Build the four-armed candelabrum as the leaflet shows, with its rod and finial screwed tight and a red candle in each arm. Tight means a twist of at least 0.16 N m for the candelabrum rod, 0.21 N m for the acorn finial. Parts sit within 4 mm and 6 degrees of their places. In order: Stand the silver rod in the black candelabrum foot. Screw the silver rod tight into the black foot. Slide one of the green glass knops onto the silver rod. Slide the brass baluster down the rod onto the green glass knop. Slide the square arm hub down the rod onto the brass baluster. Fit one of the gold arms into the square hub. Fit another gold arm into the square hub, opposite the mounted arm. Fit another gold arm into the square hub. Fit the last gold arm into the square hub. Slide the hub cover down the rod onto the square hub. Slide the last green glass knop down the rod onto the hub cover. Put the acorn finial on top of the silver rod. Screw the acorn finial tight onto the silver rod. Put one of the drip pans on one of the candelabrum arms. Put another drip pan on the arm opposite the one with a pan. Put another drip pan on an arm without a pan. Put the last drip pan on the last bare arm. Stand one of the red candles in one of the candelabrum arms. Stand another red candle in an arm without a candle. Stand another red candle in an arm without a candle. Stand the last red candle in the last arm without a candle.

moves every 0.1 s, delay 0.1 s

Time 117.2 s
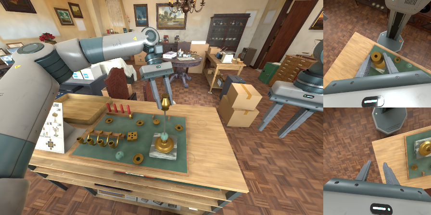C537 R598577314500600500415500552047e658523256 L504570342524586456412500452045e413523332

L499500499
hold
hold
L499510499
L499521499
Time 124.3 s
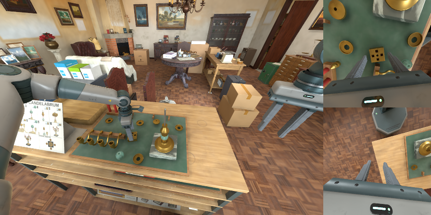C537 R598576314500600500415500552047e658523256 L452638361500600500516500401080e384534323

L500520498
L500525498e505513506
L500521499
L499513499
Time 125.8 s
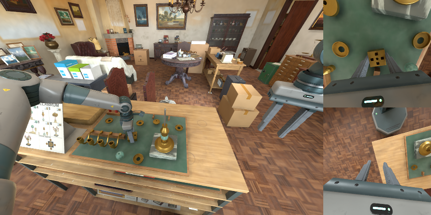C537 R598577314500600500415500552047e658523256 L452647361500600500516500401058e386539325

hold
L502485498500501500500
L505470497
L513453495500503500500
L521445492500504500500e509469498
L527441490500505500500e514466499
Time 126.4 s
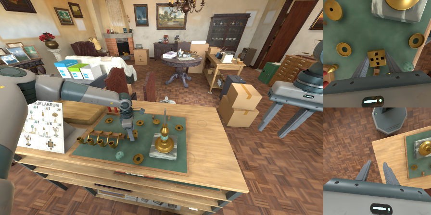C537 R598577314500600500415500552047e658523256 L454640360500600500515500401058e386535324

L529441489500506500500e517466499
L529441490500506500500e517467498
L528441490500506500500e518468498
L528441489500506500500e518468497
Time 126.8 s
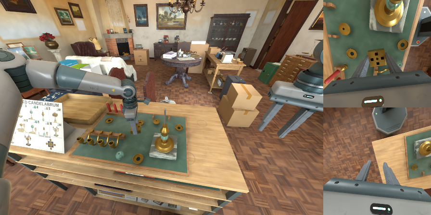C537 R598576314500600500415500552047e658523256 L463620357500600500508500400058e390523323

L529441489500506500500e520469497
L529441489500505500500e521470497
L529440489500505500500e522471496
L529441489500506500500e522471495
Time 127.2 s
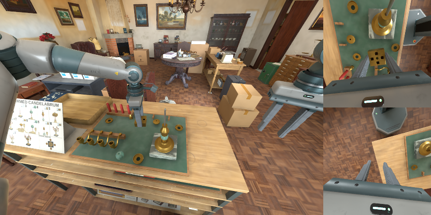C537 R598576314500600500415500552047e658523256 L473601354500600501502501400058e396513322

L529441489500506499500e524472495
L531439488500506499500e526471494
L534439487500506499500e530472494
L536447486500506500500e533476496
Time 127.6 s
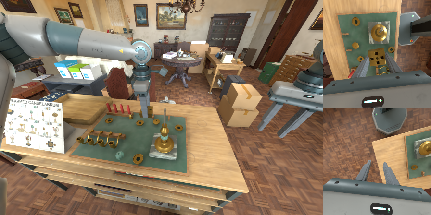C537 R598577314500600500415500552047e658523256 L483582351500600501495501400058e404503320

L538459486500506500500e535480499
L540475486500506500500e537487503
L539490486500505500500e535493505
L529503490e527500506
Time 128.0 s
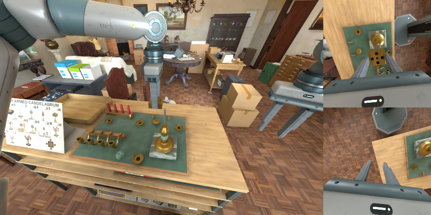C537 R598577314500600500415500552047e658523256 L496567347500600500488500401058e415495319

L517511493e516504506
L506510496500501499500
hold
L499501498
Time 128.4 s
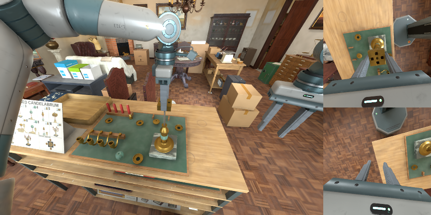C537 R597576314500600500415500552047e658523256 L503569344500600500485500401058e421495320

hold
hold
hold
hold
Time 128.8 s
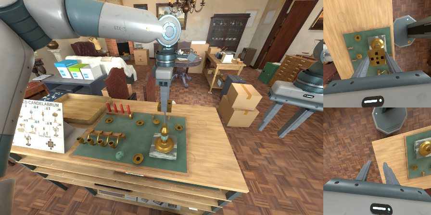C537 R598576314500600500415500552047e658523256 L504570344500600500485500401058e421495320

hold
hold
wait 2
L498499498
L498501498
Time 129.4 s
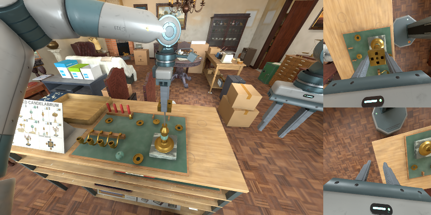C537 R598576314500600500415500552047e658523256 L504570344500600500485500401058e421495320

L498503499
L498504499
L498503499
hold
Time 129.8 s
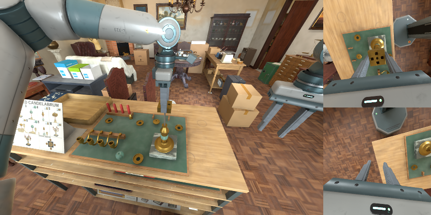C537 R598576314500600500415500552047e658523256 L503571344500600500485500401058e421496321

hold
hold
L499510499
L499521499
L499531499
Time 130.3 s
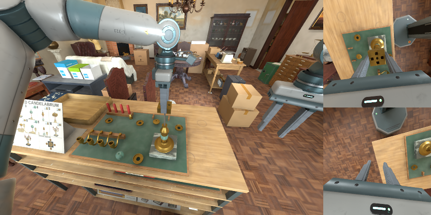C537 R598576314500600500415500552047e658523256 L503572344500600500485500401058e421496321

L499533499
L499533498e504514510
L499533498500500500500e504514509
L499533498e504515509
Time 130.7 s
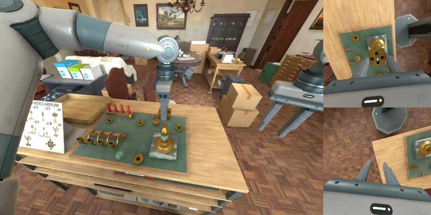C537 R598576314500600500415500552047e658523256 L503583344500600500485500401058e421501324

L499532499e504516509
L498526499
L498519499
L499510499
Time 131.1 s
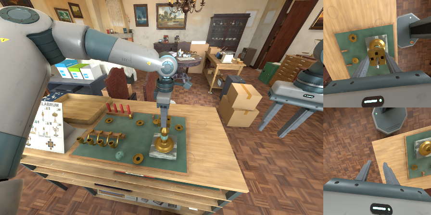C537 R598576314500600500415500552047e658523256 L503594344500600500485500401058e422505327

hold
hold
hold
hold
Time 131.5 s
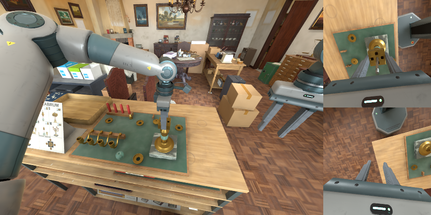C537 R598576314500600500415500552047e658523256 L503597344500600500485500401058e422507328

L499500499500500500514
L499500499500500500511
hold
L498499499
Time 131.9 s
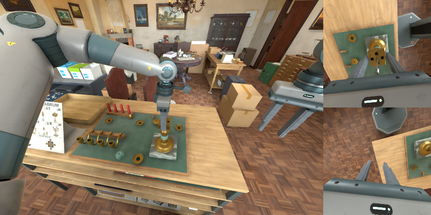C537 R598576314500600500415500552047e658523256 L503597344500600500485500401069e423507328

hold
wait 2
L499489499
L499478499
L499462499
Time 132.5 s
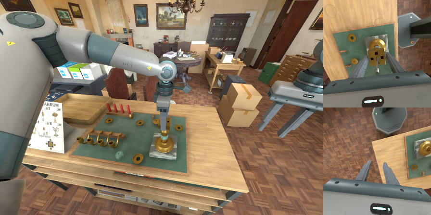C537 R598576314500600500415500552047e658523256 L503597344500600500485500401069e422507328

L499452498
L499444499e499476486
L496445499500498500500e498476485
L482456502500491500500e487480485
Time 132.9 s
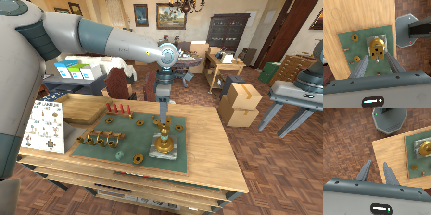C537 R598576314500600500415500552047e658523256 L503583344500600500485500401069e421501324

L466471506500483500500e474487485
L452490509500476500500e463495486
L446504511500471500500e460501487
L443521511500468500500e459507490
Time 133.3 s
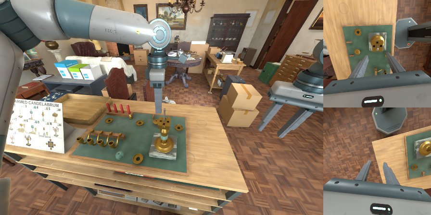C537 R597577314500600500415500552047e658523256 L495572346500600500500500400069e414495319

L444534511500466500461e460512492
L446544511500466500500e462516494
L448549510500466500500
L450550510500467500500
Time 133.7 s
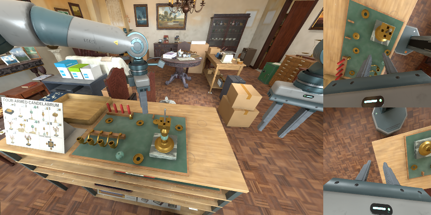C537 R598577314500600500415500552047e658523256 L479579349500600500532500405041e400498315

L451550510500467500500
L451550510500468500500
L451550509500468500500e470530498
L451550509500468500500e468535498
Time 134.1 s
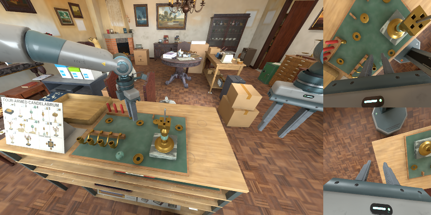C537 R598576314500600500415500552047e658523256 L461598354500600500569500428030e389506314

L452550509500468500500e466543498
L452550510500468500500e466546497
L453550510501468501500e468549496
L459549508501473501500e473547496
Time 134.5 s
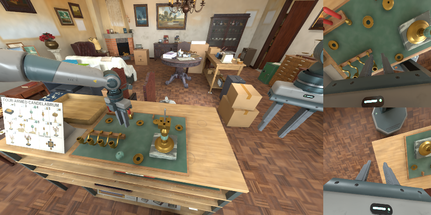C537 R598576314500600500415500552047e658523256 L445615357501600500591499458030e378518313

L468545506501479501500
L481531503500487500500
L491516501
hold
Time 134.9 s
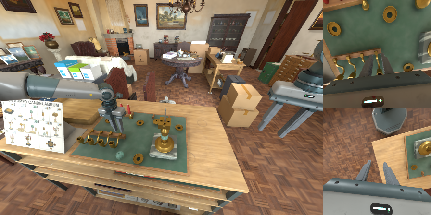C537 R598576314500600500415500552047e659523256 L434630360500600500599500483030e371531311

hold
hold
hold
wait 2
L501499499
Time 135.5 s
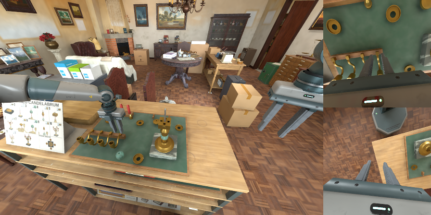C537 R598576314500600500415500552047e658523256 L433631360500600500599500485030e370532311

hold
hold
hold
hold
L499510500502501500500
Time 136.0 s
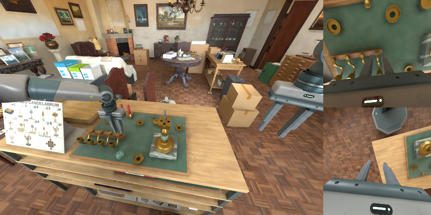C537 R598576314500600500415500552047e658523256 L434631360500600500599500485030e370532312

L499521500503501500500
L499526499
L499522499
L500513499
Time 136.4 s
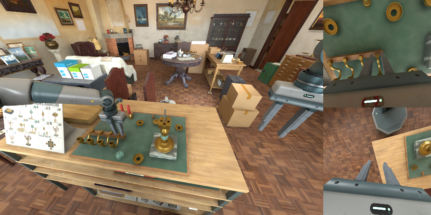C537 R598576314500600500415500552047e658523256 L434637360500600502599500484030e370535312

hold
hold
L500499499500500500470
hold
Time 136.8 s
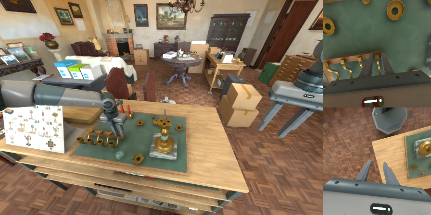C537 R598576314500600500415500552047e658523256 L434640360500600502599500484029e370537313

hold
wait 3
L499492500
L499485500
L500479499
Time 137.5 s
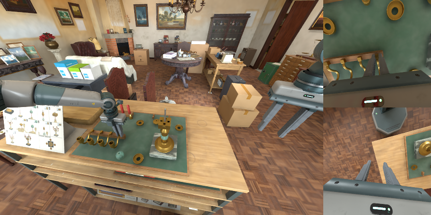C537 R598576314500600500415500552047e658523256 L434640360500600502599500484013e370537313

L501478498
L506477497500504500500
L512474496500509500500e507485502
L523470493500516500500
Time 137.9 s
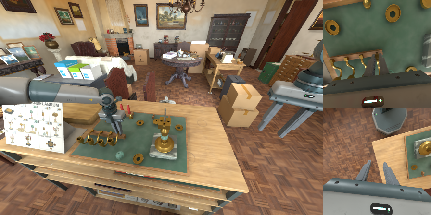C537 R598576314500600500415500552047e658523256 L434633360500600502599500484013e370534311

L533467490500523500500
L540466489500527501500
L542465488499529501500
L543465488499529500500
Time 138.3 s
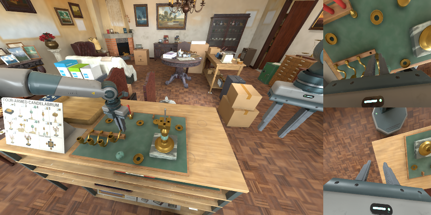C537 R598576314500600500415500552047e659523256 L443623358501600503592501462013e374528313

L543465488499529500500e528480513
L543465488499530500500e530480513
L543465488499530500500e530480512
L543465488499530500500
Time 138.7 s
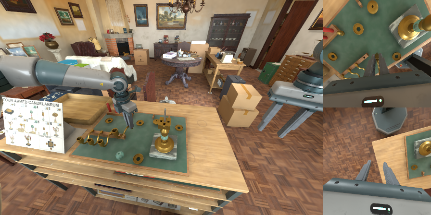C537 R598577314500600500415500552047e658523256 L458612354501600502575501433013e383521318

L543465488499529500500
L543465489500529501500
L543465489500529500500
L544465488500530500500
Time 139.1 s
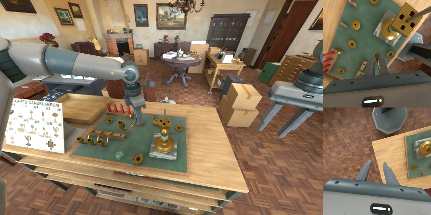C537 R598577314500600500415500552047e658523256 L472600351500600501548501412013e393515321

L545464488500531500500e538485509
L548461488500534500500e543484509
L548461487499534501500e545485508
L538470490499529500500e536490507
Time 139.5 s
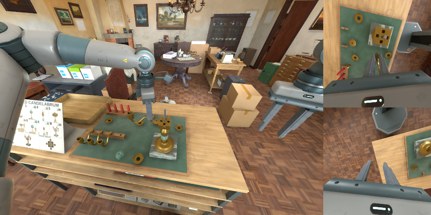C537 R598576314500600500415500552047e658523256 L487589347500600501514501401013e405510324

L524483493500520500500e524496505
L510499496500511500500
L502509498500505500500
L499510499
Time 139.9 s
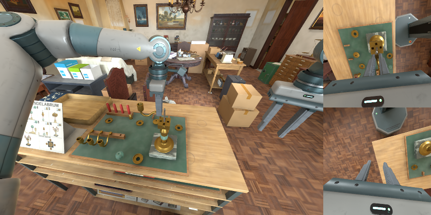C537 R597577314500600500415500552047e658523256 L497582345500600500487500401013e414507326

hold
hold
hold
hold
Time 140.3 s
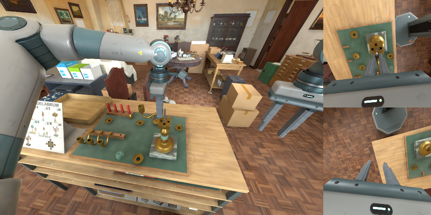C537 R598576314500600500415500552047e658523256 L498584345500600500485500401013e415509327

hold
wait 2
L498499498
hold
hold
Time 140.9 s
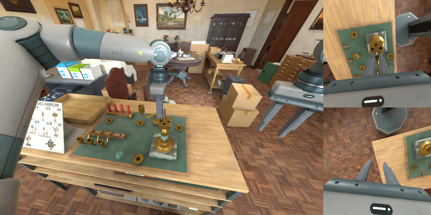C537 R598576314500600500415500552047e658523256 L498584345500600500485500401013e415509327

L498499499
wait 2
L499502499
L499505499501501500500
L499508499
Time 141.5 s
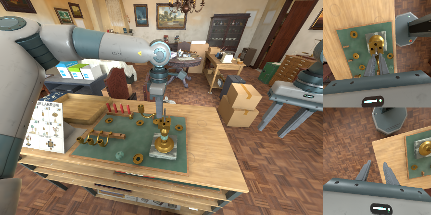C537 R598576314500600500415500552047e658523256 L498585345500600500485500401013e414509327

L499509499
L499507499
L499503499
hold
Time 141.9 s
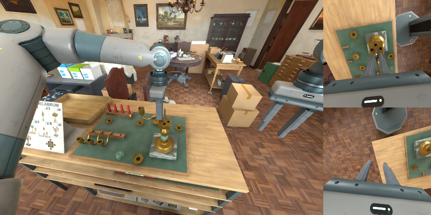C537 R598576314500600500415500552047e658523256 L498588345500600500484500401013e414510328

hold
L499504499
L499509499
L499513499
L499512499
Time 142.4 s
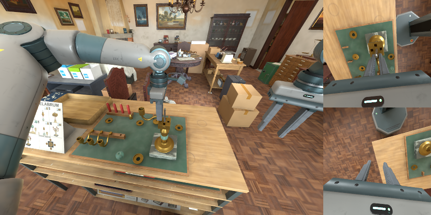C537 R598576314500600500415500552047e658523256 L498589345500600500484500401013e414511328

L499508499
hold
L498501499
hold
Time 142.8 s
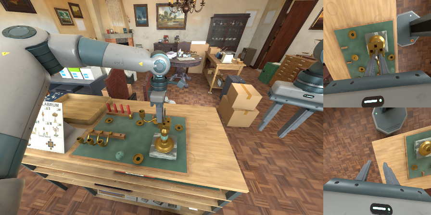C537 R598576314500600500415500552047e658523256 L498592345500600500484500401013e415513329

hold
L498501499500500500515
L498501499500500500509
hold
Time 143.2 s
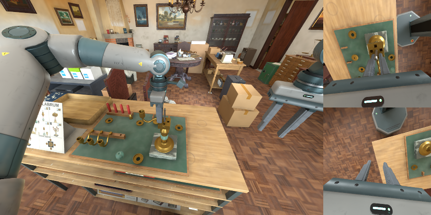C537 R598576314500600500415500552047e658523256 L498592345500600500484500401015e414513329

L499499499
hold
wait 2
L499490499
L497481501500501500500
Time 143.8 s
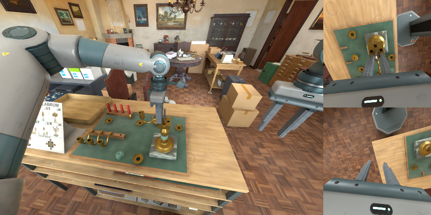C537 R598576314500600500415500552047e658523256 L498593345500600500484500401022e414513329

L490476511500506500500
L480479523500513500500
L469487536500521500500e481510499
L461495543500526500500e477514499
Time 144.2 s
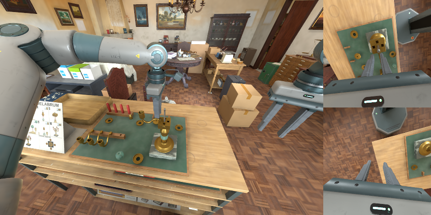C537 R598576314500600500415500552047e658523256 L495586348500600500479500402022e412512328

L456503541500529500500e474519499
L452510534501530500508
L449518523501530501500
L446525514501530501500
